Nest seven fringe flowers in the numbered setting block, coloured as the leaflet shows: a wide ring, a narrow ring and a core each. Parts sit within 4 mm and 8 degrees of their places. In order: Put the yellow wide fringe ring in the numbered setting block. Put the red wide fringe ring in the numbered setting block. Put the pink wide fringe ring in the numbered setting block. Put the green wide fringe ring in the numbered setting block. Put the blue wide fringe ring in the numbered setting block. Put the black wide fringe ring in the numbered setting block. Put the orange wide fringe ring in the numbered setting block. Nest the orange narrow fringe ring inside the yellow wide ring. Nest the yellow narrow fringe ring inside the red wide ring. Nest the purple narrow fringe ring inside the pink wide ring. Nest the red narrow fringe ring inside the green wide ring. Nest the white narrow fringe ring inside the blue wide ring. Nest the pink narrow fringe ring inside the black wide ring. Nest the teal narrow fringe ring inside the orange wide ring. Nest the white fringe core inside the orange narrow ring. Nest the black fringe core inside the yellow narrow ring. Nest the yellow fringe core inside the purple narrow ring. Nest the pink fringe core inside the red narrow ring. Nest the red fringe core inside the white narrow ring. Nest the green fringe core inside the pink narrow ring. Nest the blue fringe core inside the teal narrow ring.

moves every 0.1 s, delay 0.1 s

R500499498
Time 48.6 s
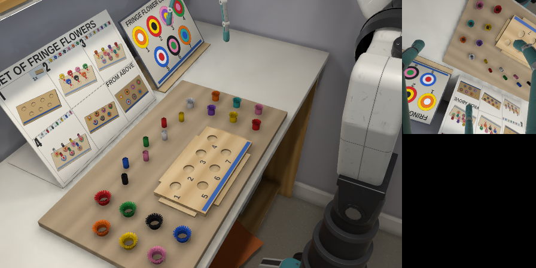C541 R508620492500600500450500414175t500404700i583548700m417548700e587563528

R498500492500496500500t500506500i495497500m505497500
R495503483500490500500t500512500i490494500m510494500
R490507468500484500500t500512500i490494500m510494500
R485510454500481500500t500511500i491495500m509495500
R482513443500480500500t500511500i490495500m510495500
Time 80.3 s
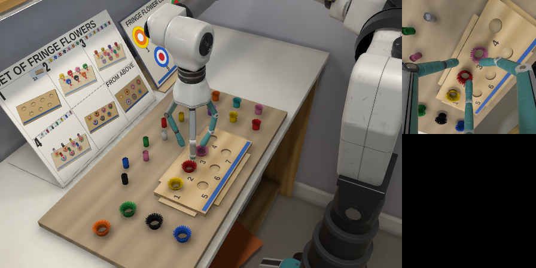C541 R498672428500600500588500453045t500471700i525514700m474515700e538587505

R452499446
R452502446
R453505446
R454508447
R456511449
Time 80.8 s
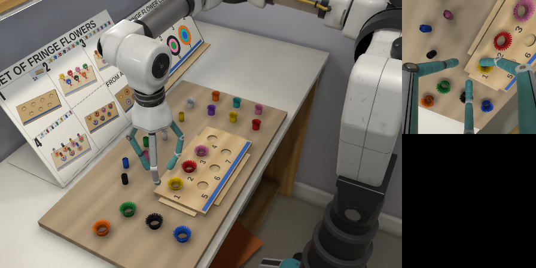C541 R479672406501600500588499453045t500471700i525514700m474515700e522589482

R464514458
R474514469
R485511483
hold
R498501497
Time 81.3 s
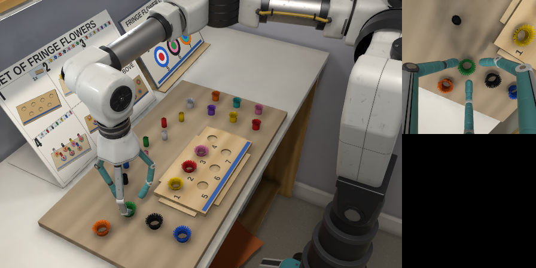C541 R465677391501600500588499453045t500471700i525514700m474515700e515594463

hold
hold
hold
R501506499
R501512499
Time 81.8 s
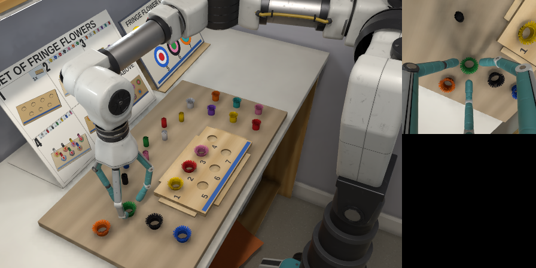C541 R464678390500600500588500453045t500471700i525514700m474515700e515594462

R501516499
R501515499
R501510499
hold
hold
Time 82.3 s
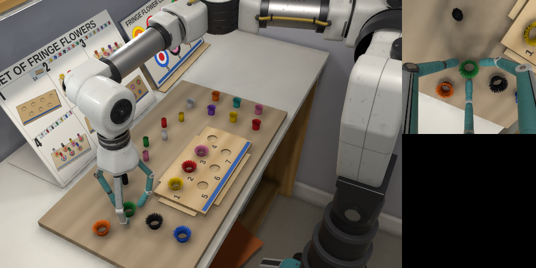C541 R464683390500600500588500453045t500471700i525514700m474515700e515597462

hold
hold
Rt500505500i495497500m505497500
hold
Rt500505500i495497500m505497500
Rt500505500i495497500m505497500
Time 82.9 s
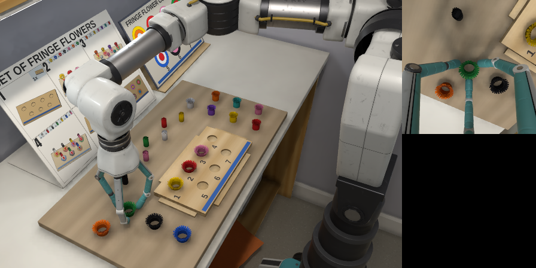C541 R464683390500600500588500453035t500476700i520512700m479512700e515598462

Rt500505500i495497500m505497500
Rt500505500i495497500m505497500
Rt500505500i495497500m505497500
Rt500501500i499499500m501499500
Rt500504498i494496497m506497497
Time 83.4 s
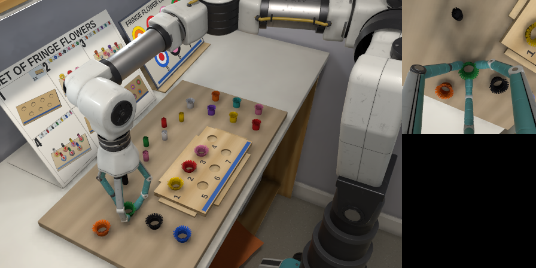C541 R464683390500600500588500453023t500482700i515509700m484509700e515597462

hold
R502495502i494497498m506497498
R506486507
R515478517
R526475531
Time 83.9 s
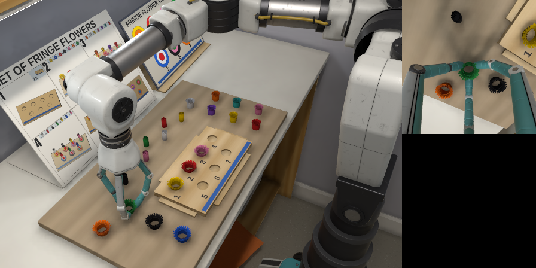C541 R465681391500600500588500453022t500483699i514508699m485509699e515597463

R536476543e520481554
R542480551e526483561
R546485554e531484562
R547489555
R547492555
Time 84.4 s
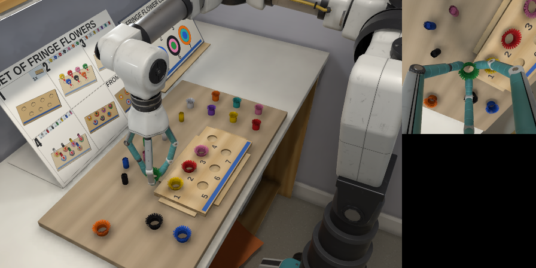C541 R480673409499600500588501453022t500483699i514508699m485509699e523589483

R547495555
R547497555
R547499555
R546502554
R545505553
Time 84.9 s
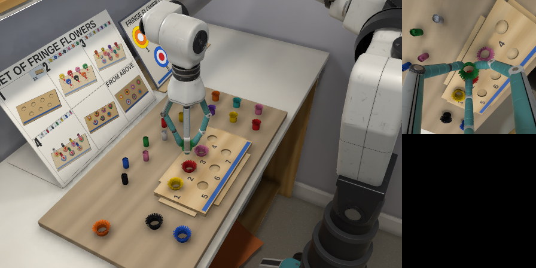C541 R498672433499600500588501453022t500483699i514508699m485509699e540587507

R540508547
R532511537
R521510524
R511506511
R505502503
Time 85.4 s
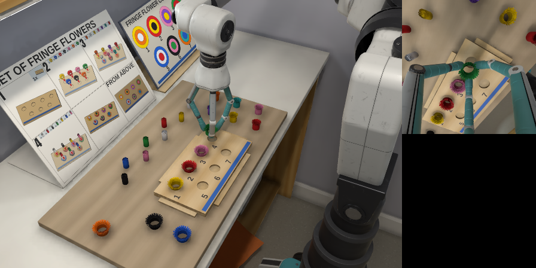C541 R512676449500600500588500453022t500483699i514508699m485509699e559589522

hold
hold
hold
R501504499
R501509499
R501512499e502504502
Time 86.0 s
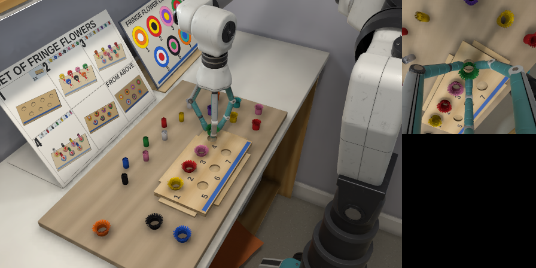C541 R512676450500600500588500453022t500483699i514508699m485509699e560589523

R501511499
R501508498
R500505498
hold
R500501499
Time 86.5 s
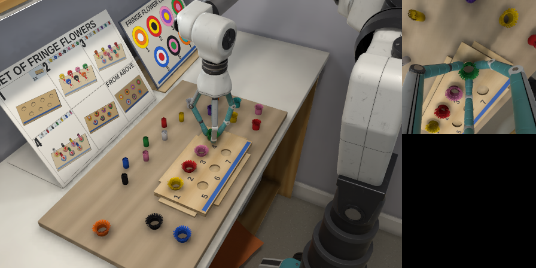C541 R513680450500600500588500453022t500483699i514508699m485509699e559591523

hold
hold
Rt500501500i497499499m503498499
Rt500501500i500500501m501500500
Rt500499500i501501500m499501500
Rt500498500i502501500m498501500
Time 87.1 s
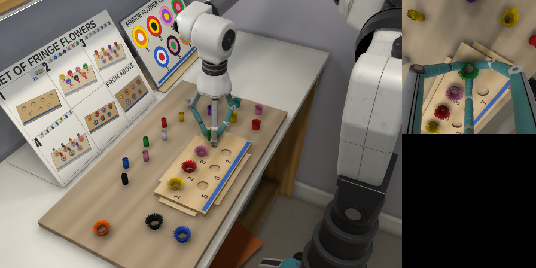C541 R512681450500600500588500453022t500482699i515508700m484509700e559591523

Rt500498500i503501500m498501500
Rt500497500i503502500m497502500
Rt500492500i510506500m491505500
Rt500492500i512507500m490506500
Ri511506500m491505500
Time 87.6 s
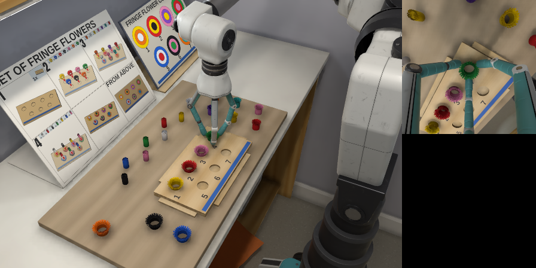C541 R513681450500600500588500453038t500475699i522512699m478513699e559591523

Ri506504500m495504500
hold
Ri501500500m499501500
Ri499499500
Ri498499501m501499501
Rm502499501
Ri497498500m502498500
R500498499i496498500m503498500
R500490498
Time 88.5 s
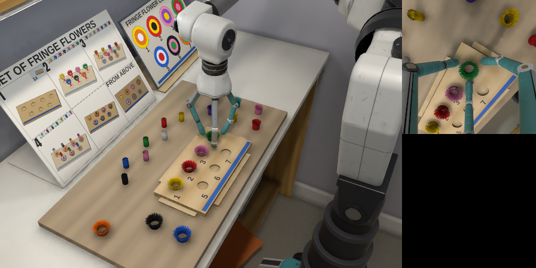C541 R513681450500600500588500453048t500472699i527516700m473516700e559591523

R500480494i497499500m502498500
R496474479i499500500m501499500
R492474462
R488480447i501500500
R486486438e453490463
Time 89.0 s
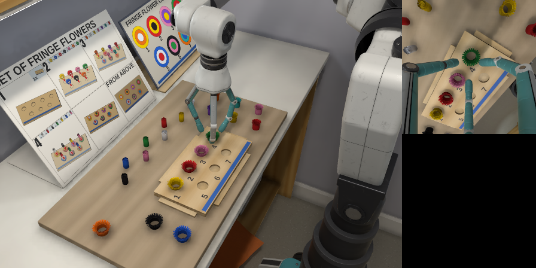C541 R511673443500600500588500453044t500471699i524515700m475514700e556588520

R485492434
R485495433
R485498433
R486499433
R486501433
